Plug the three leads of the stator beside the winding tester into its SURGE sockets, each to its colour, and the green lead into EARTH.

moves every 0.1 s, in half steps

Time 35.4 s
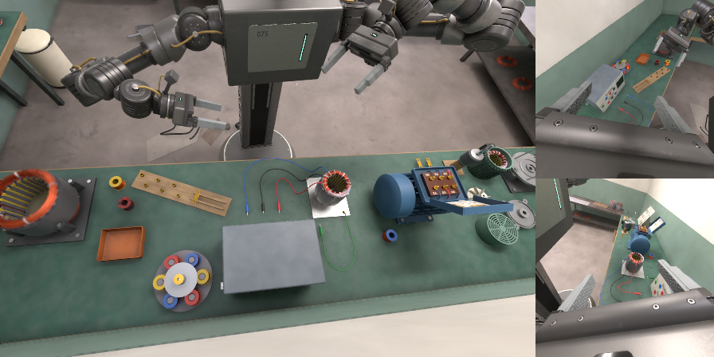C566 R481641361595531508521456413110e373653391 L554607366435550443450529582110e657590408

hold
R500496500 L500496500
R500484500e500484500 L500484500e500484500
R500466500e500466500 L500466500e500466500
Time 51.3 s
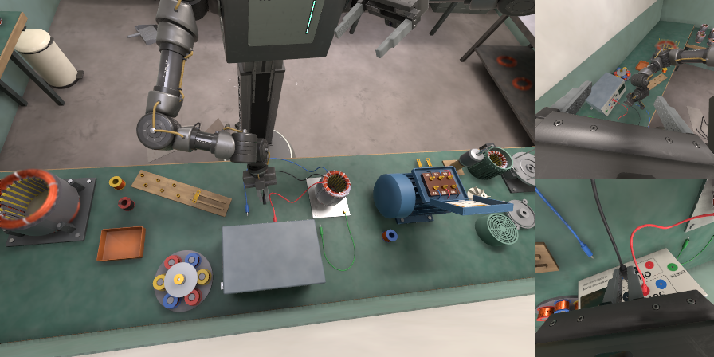C566 R516709322524585453597479511011e438647348 L554582366435550443450529582110e657565407

R494426475504500472500
R489460455504500472500
R487490442504500472500
R488518444502500477500
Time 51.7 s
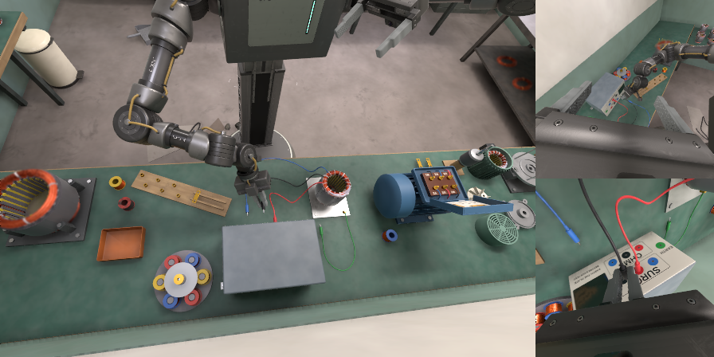C566 R514702313539580455591460509011e425644350 L554582366435550443450529582110e657565407

R493536455500500486500
R498540471
R499532484498500497500
R501518494
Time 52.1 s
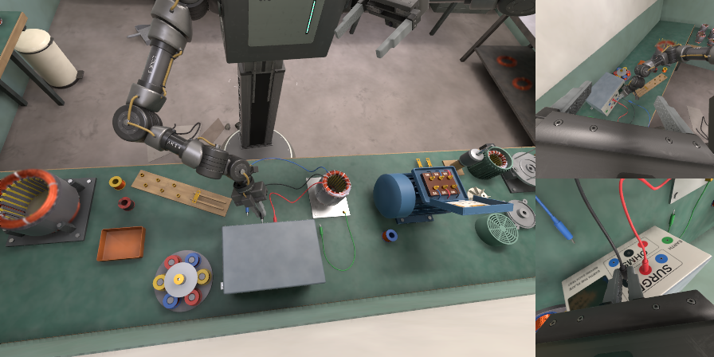C566 R514709308543578455589456509011e421648354 L554582366435550443450529582110e657565407

hold
hold
R498502501
R500502500
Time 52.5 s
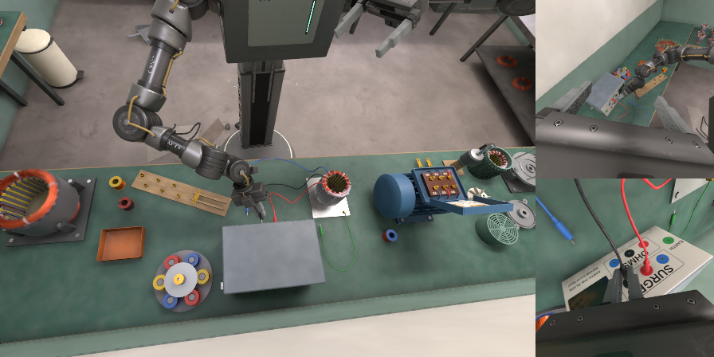C566 R514710307544578455589456510011e421648355 L554582366435550443450529582110e657565407

R501502494
R503500486
R503500482
R502500477e510490489
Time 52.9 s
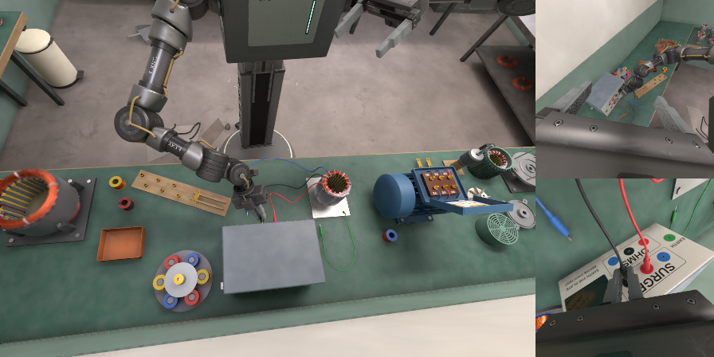C566 R514710305543578455589456509011e422648354 L554582366435550443450529582110e657565407

R503498475
R503496470
R502498466
R502496461
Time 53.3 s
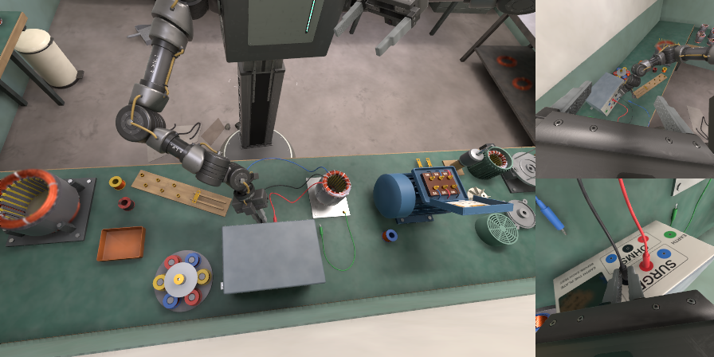C566 R515710302544579457589456510012e425647352 L553581367435550442450529582110e657565407

R503498463
R501500476
R499500491 L502502492
R499502506
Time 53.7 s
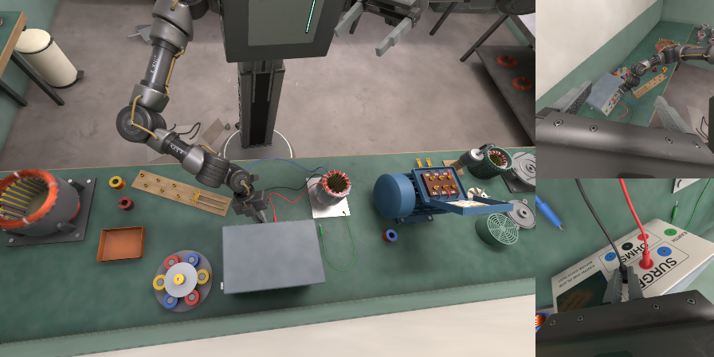C566 R515710301544579456589456510011e425647352 L554582367435550443450529582110e657565407

R498502508
hold
hold
hold
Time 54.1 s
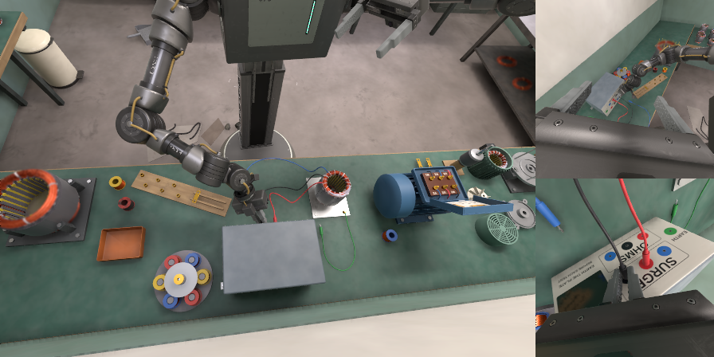C566 R515710301544578455589456510011e424647352 L554582366435550443450529582110e657565407

R501498502500500500500
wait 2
R499498503
R500498500
hold
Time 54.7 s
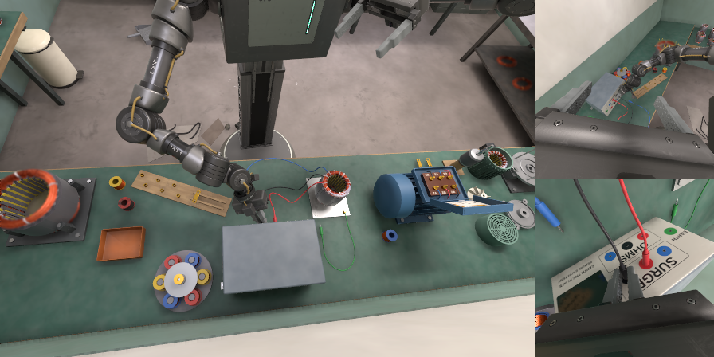C566 R515710301544578455589456510011e424647353 L554582366435550443450529582110e657565407

hold
hold
R501498502500500500515
hold
hold
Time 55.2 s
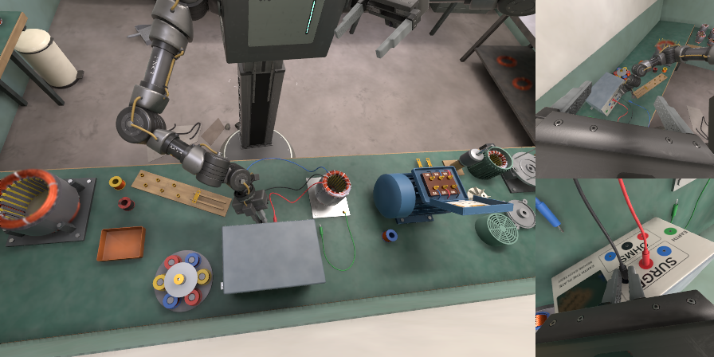C566 R515710301544578455589456509021e424647352 L554582366435550443450529582110e657565407

hold
R498502501
R494498506
R490488514
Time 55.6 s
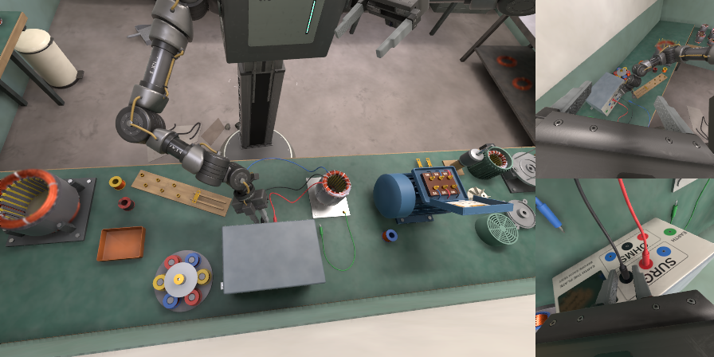C566 R514709302544578455589456509026e424647353 L554582366435550443450529582110e657565407

R481482526499500506500
R472482541500500514500
R464492556500500523500
R460506565498500532500
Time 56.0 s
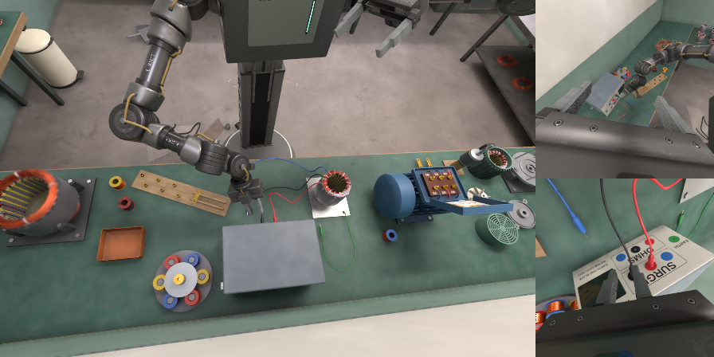C566 R509706309537581455593464510026e421645353 L554582366435550443450529582110e657565407

R461520569497498537500e529492482
R461526567497498537500
R469542552498500534500
R481562533498500532500
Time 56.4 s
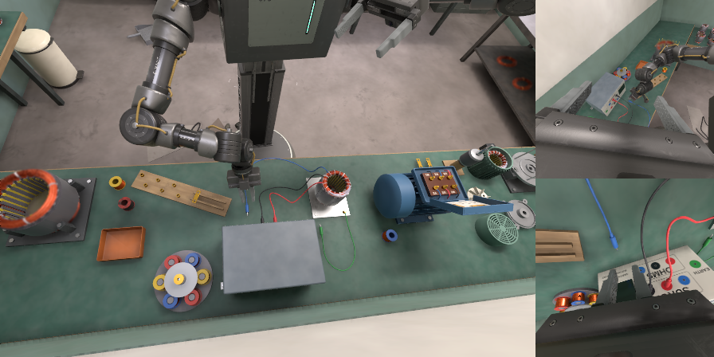C566 R501712322517587453599487511026e428645350 L554582366435550443450529582110e657565407

R490568518499500524500
R495560508501500516500
R497538502501500509500
R498516501
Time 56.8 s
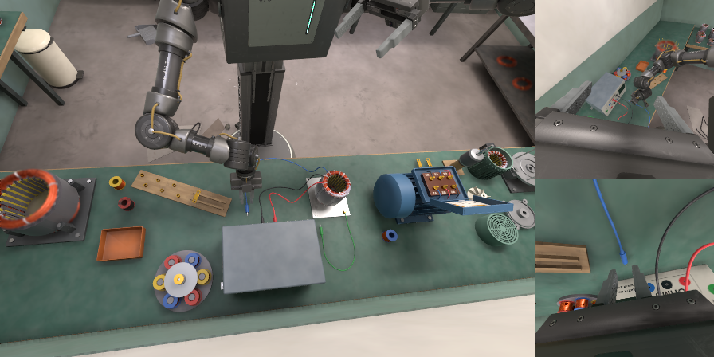C566 R500724324505588453599501511026e435651351 L554582366435550443450529582110e657565407

hold
hold
R502502499
R502512492
R501526487499500498500
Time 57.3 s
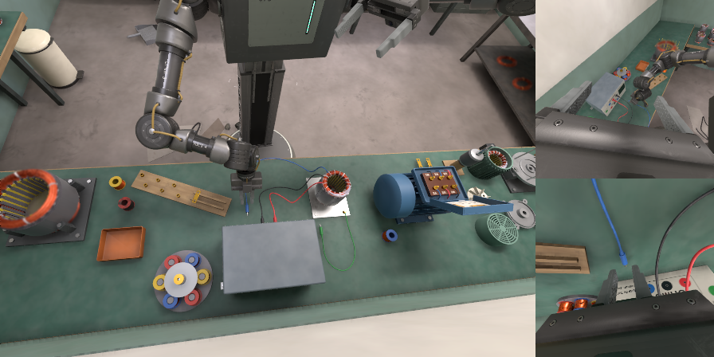C566 R500725324505588453599500511026e435651352 L554582366435550443450529582110e657565407

R502538485e494504506
R501544487499502498500e499506506
R502538492
R501526497
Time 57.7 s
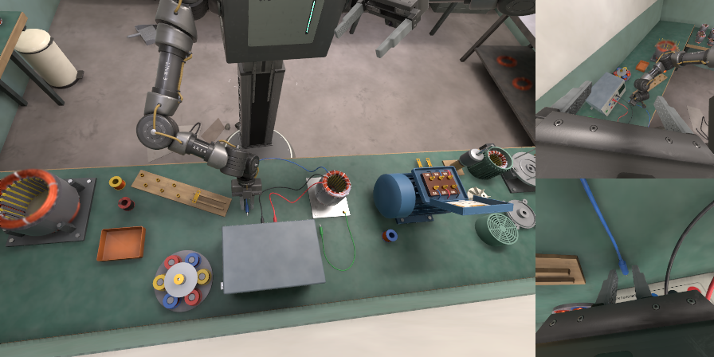C566 R501732321505588452599500510026e434653353 L554582366435550443450529582110e657565407

R500512500
hold
hold
R500500500500500500474
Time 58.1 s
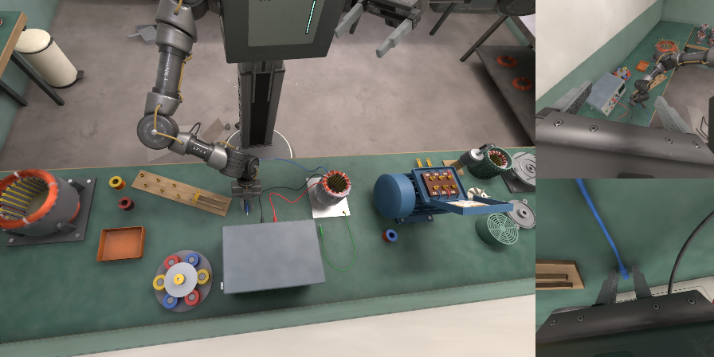C566 R501735321505588452599500510026e434653353 L554582366435550443450529582110e657565407

hold
hold
hold
hold
hold
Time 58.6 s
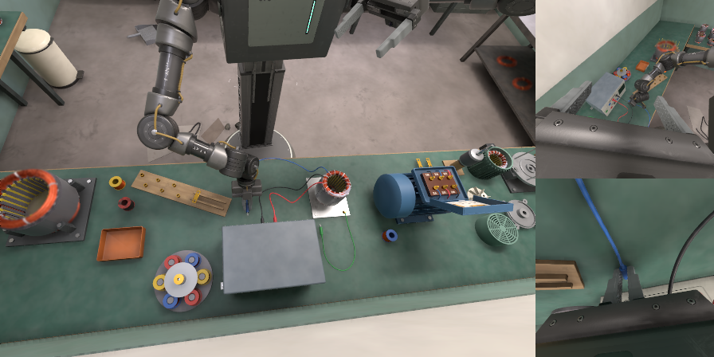C566 R501735321505588452599500510011e434653353 L554582366435550443450529582110e657565407

R500484500500500496500
R500464500500498493500
R498436501500500486500e465472493
R497412499502500480500e454462491
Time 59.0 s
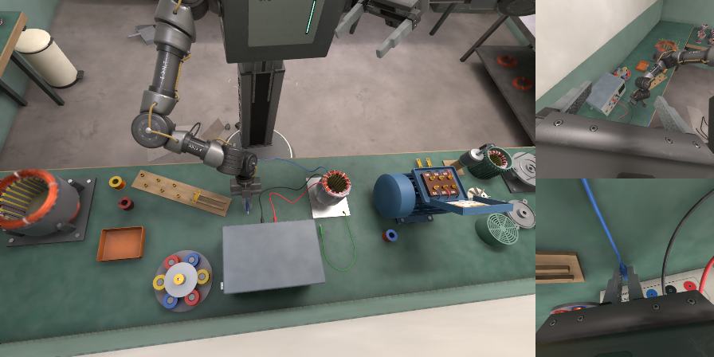C566 R501728321510587452599494511011e430651353 L554582366435550443450529582110e657565407

R497398499502500477500e450456491
R500396500502500477500e454454491
R512408497502500477500e469458491
R531422493502500477500
